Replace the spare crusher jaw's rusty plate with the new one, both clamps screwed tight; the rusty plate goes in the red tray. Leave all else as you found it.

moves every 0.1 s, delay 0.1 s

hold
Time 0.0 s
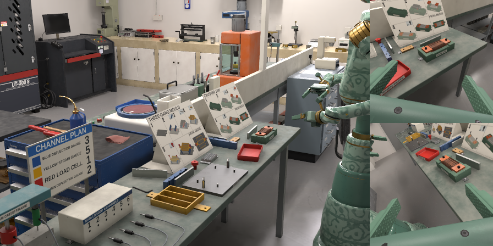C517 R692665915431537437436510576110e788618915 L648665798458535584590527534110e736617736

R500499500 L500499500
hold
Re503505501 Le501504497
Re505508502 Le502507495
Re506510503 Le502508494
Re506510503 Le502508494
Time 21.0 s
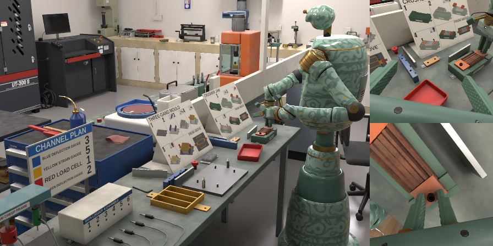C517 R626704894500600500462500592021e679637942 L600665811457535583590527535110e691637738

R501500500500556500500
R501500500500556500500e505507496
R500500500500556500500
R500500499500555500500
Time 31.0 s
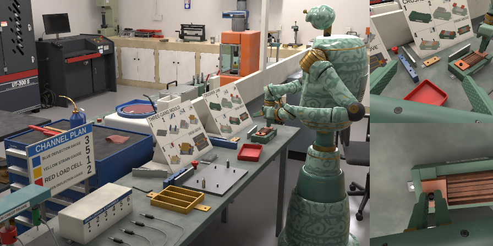C517 R626703894500600500481500402012e685646936 L600665811457535583590527535110e691637738

R500499500500444500500
R500499500500445500500
R500499500501445500500
R500499500501444500500
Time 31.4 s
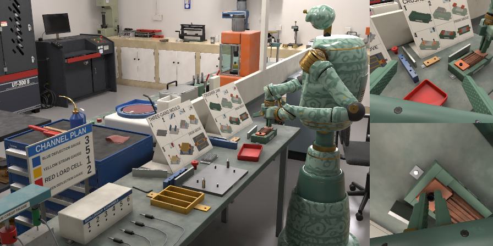C517 R626703894500600500560500420012e684644938 L600665811457535583590527535110e691637738

R500499500501444500500
R500499500501444500500
R500499500500444500500e498497503
R500499500500445500500
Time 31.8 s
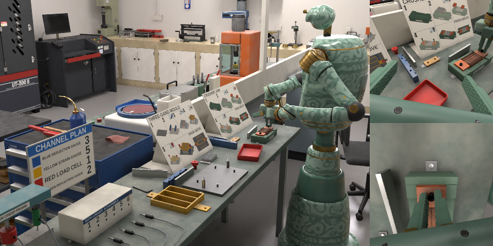C517 R626703894500600500600500502012e682642939 L600665811457535583590527535110e691637738

R500499500500445500500
R500499500500445500500
R500499500501444500500
R500499500501444501500
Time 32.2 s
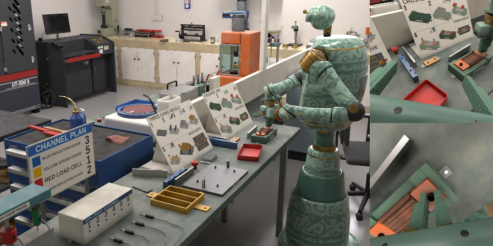C517 R626703894500600500565500576012e680639941 L600665811457535583590527535110e691637738

R500499500500444500500
R499499500500445500500
R499499500500445500500e499498501
R499499500500444500500
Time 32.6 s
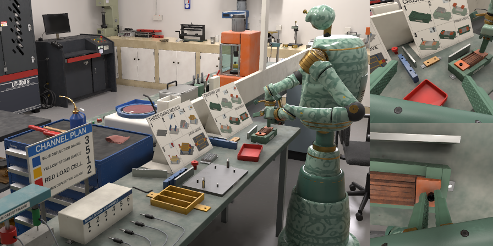C517 R626703894500600500498500600012e679638942 L600665811457535583590527535110e691637738

R499499500500444500500
R499499500500445501500
R499499500500445501500
R499499500500448500500
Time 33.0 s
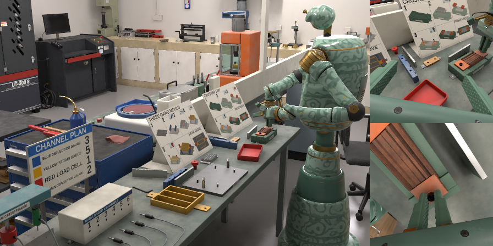C517 R626703894500600500425500566012e678636943 L600665811457535583590527535110e691637738

R499499500500467500500
hold
hold
hold
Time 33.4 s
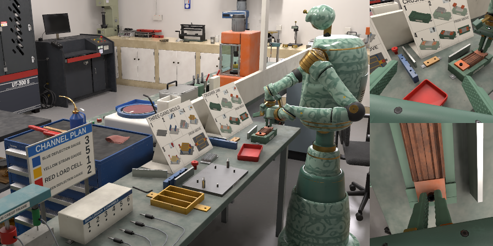C517 R626703894500600500409500541012e678635943 L600665811457535583590527535110e691637738

R500499500500523500510
R500499500500547500500
R500499500500556500500e504507497
R500500500500556500500
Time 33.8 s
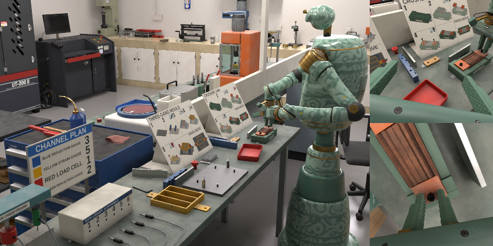C517 R626703894500600500444500583022e678636943 L600665811457535583590527535110e691637738

R500500499500555500500
R500500500500555500500
R500500500500556500500
R501500500500556500500
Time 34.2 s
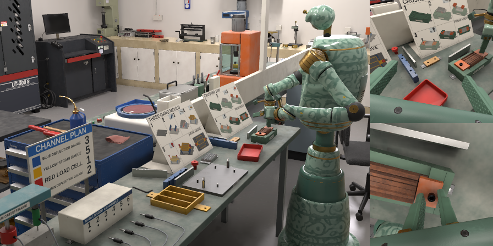C517 R626703894500600500524500597022e680638942 L600665811457535583590527535110e691637738

R501500500500555500500
R500500500500555500500e504506496
R500500500500556500500
R501500500500556500500
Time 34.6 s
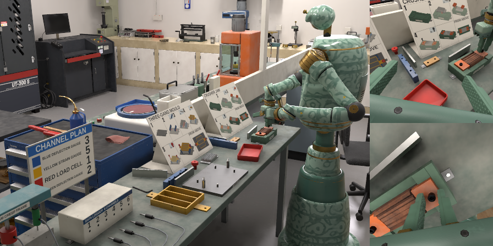C517 R626703894500600500588500547022e681640940 L600665811457535583590527535110e691637738

R500500500500556500500
R500500500500555500500
R500500500500555500500
R500500500500556500500
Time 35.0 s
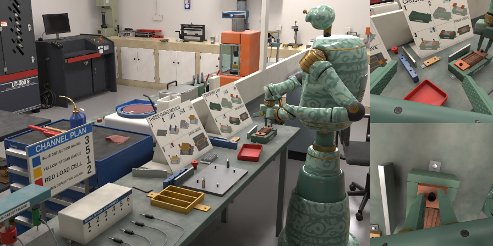C517 R626703894500600500594500467022e682642939 L600665811457535583590527535110e691637738

R501500500500556500500e505507495
R501499500500555500500
R500499500500555500500
R500500500499556500500
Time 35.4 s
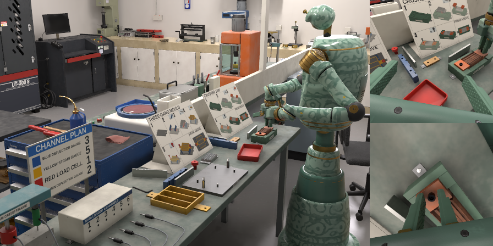C517 R626703894500600500538500408022e684644937 L600665811457535583590527535110e691637738

R500500500499556500500
R500500500500555500500
R500500499500555500500
R500500500500556500500
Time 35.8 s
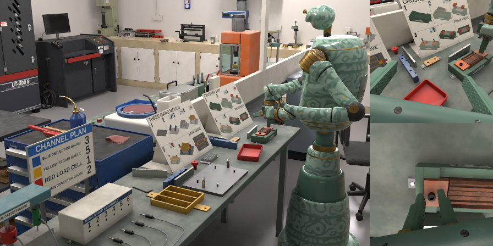C517 R626703894500600500457500410022e685647935 L600665811457535583590527535110e691637738

R501500500500556500500e506508493
R501499500500555500500
R501500500500555500500
R500500500500552501500
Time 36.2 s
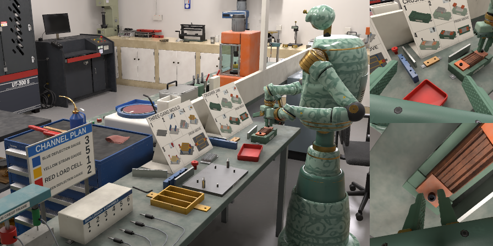C517 R626703894500600500404500471022e687650932 L600665811457535583590527535110e691637738

R500500500500533501500
hold
hold
R500500500500500500500
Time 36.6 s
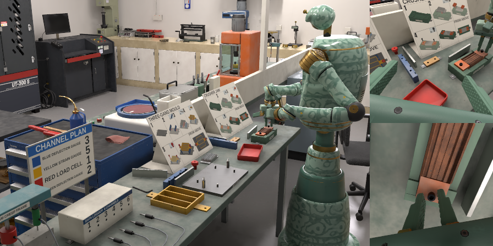C517 R626703894500600500400500500022e688651931 L600665811457535583590527535110e691637738

hold
R500499500500496500478
R500499500500477500500
R500499500500456500500
R500499500500446500500
